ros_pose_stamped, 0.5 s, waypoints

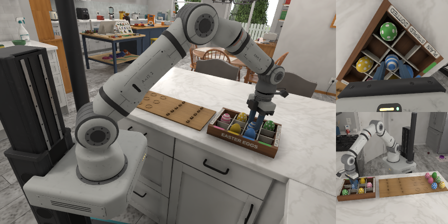R 605 302 59, 0 0 -100, 37 -93 0, 36. Base. Camera 322 -434 475, -11 87 -48, 99 15 6
pose: {position: {x: 0.6053, y: 0.3017, z: 0.0591}, orientation: {x: 0.982, y: 0.189, z: -0.003, w: 0.001}}
gripper: {position: 0.0360}
base: {forward: 0.0000, left: 0.0000, turn_left: 0.000}

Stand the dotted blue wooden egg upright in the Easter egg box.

pose: {position: {x: 0.6049, y: 0.3017, z: 0.0583}, orientation: {x: 0.982, y: 0.189, z: 0.000, w: 0.001}}
gripper: {position: 0.0499}
base: {forward: 0.0001, left: 0.0000, turn_left: 0.000}
